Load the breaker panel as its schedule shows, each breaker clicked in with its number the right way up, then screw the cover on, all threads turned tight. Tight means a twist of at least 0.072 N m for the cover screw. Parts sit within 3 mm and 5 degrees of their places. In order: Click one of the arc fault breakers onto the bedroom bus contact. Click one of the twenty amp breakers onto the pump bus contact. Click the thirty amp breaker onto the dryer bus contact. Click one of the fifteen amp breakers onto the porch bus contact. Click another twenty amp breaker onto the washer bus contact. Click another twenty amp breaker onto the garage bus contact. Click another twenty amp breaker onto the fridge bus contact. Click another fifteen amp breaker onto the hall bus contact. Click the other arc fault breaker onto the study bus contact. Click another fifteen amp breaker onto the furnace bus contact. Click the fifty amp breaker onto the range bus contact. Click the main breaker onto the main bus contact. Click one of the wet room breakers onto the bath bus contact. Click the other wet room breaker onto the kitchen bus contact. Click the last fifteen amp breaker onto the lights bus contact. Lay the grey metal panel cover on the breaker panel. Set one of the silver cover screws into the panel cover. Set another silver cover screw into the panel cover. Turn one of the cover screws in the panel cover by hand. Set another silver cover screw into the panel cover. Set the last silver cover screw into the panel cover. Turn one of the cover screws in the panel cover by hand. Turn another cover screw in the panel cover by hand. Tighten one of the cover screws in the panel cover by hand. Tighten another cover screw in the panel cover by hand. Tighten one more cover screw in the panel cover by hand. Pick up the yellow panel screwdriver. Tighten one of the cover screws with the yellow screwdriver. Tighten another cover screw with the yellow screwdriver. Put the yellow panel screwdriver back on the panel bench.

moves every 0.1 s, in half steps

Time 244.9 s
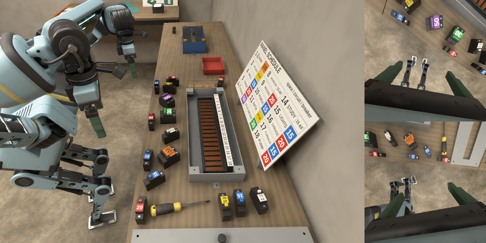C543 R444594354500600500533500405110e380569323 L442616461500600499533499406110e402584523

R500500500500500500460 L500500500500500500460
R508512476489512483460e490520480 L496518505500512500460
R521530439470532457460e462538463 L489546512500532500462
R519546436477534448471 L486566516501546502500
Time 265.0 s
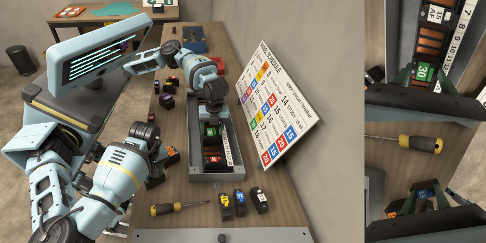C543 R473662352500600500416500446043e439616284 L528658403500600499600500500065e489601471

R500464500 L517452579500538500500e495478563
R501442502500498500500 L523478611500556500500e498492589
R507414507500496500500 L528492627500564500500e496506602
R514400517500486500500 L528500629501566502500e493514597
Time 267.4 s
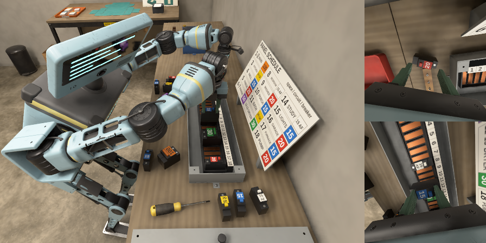C543 R527640416499600500600500494043e474606365 L552653512500600500465500406065e477611525

L504544500
L504536500
hold
hold
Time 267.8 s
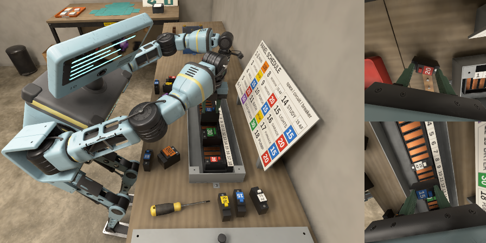C543 R528640416499600500600500494043e474606365 L553659512500600500465500406054e478614525

hold
hold
hold
L500476500500500500511
L500456500
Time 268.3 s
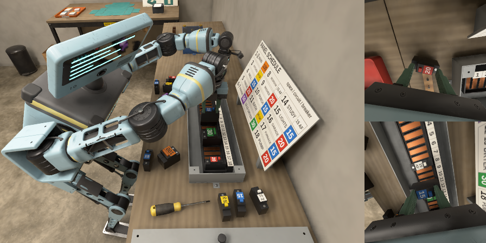C543 R528640416499600500600500494043e474606365 L553657512500600500465500406056e478613525

L500464500
hold
hold
hold
hold
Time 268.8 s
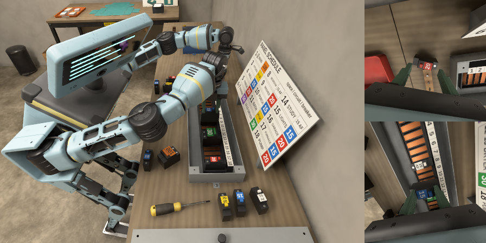C543 R527640416499600500600500494043e474606365 L553653512500600500465500406065e478611524

hold
L500524500500498500489e498500504
L500542500e500510507
L500534500
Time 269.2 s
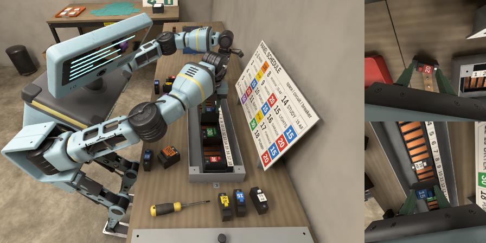C543 R527640416500600500600500494043e474606365 L553658512500600500466500406054e478612524

hold
L500500500500500500500
hold
hold
hold
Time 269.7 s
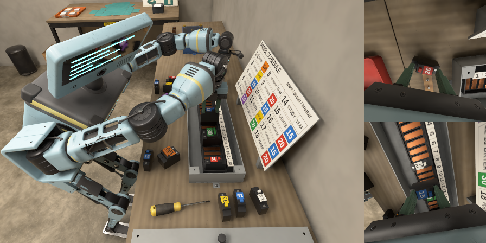C543 R527640416500600500600500494043e474606365 L553659512500600500466500406054e478613525

R504534507499492498500 L498510501
R509566513499486498500 L498520501
R506574510498488501500 L499518503
R502560503e506526491
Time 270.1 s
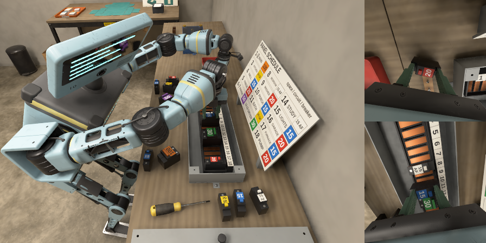C543 R529651418500600499600500501043e475612365 L553662512500600500466500406055e478614525

R498548501
R500538500 L499500498
R500532500
R500530500
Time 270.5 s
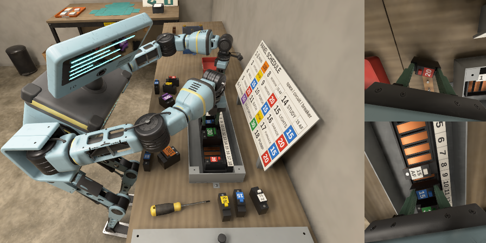C543 R529659418500600499600500501043e476616364 L553662512500600500466500406054e478614526

R500534500
R500540500
R500520500
R500500500
